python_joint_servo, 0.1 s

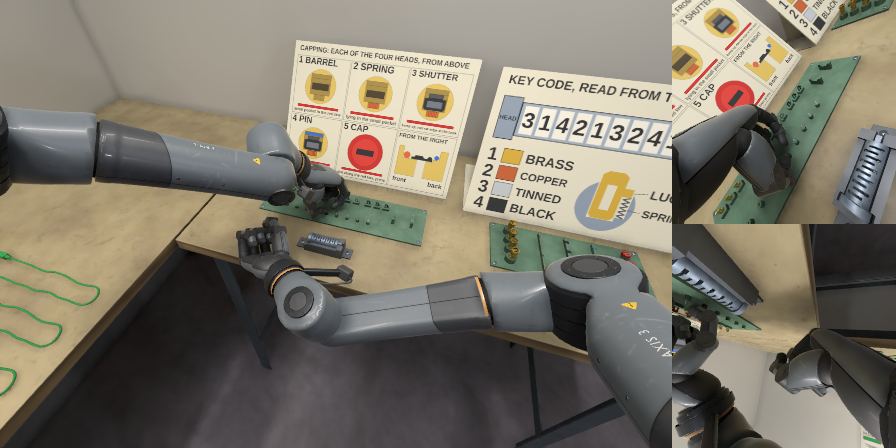R joints 64 25 -95 99 -37 -52 -42, 529 191 918, 81 37 46, 16 61 -78, 0, tips 38 63 102, 25 42 64, 6 40 65, -13 37 59. L joints 91 57 -106 100 77 -25 31, 640 81 834, 0 0 -100, -74 67 0, 5, tips 18 -31 108, 25 -62 109, 6 -44 75, -13 -40 66. Torso joints 566. Base. Head 6 46. Camera 130 8 1322, 69 7 -72, 10 -99 0
right.servo_j([1.112, 0.438, -1.655, 1.721, -0.651, -0.904, -0.730])
right.gripper.move(0.000)
right.move_thumb(0.038, 0.063, 0.102)
right.move_index(0.025, 0.042, 0.064)
right.move_middle(0.006, 0.040, 0.065)
right.move_ring(-0.013, 0.037, 0.059)
left.servo_j([1.596, 0.995, -1.854, 1.750, 1.345, -0.441, 0.534])
left.gripper.move(0.005)
left.move_thumb(0.018, -0.031, 0.108)
left.move_index(0.025, -0.062, 0.109)
left.move_middle(0.006, -0.044, 0.075)
left.move_ring(-0.013, -0.040, 0.066)
torso.move(0.566)
base.move(0.000, 0.000, 0.000)
head.move(0.100, 0.804)

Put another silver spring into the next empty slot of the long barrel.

right.move_thumb(0.037, 0.064, 0.102)
right.move_ring(-0.013, 0.037, 0.060)
left.gripper.move(0.000)
left.move_thumb(0.018, -0.036, 0.108)
left.move_index(0.025, -0.057, 0.109)
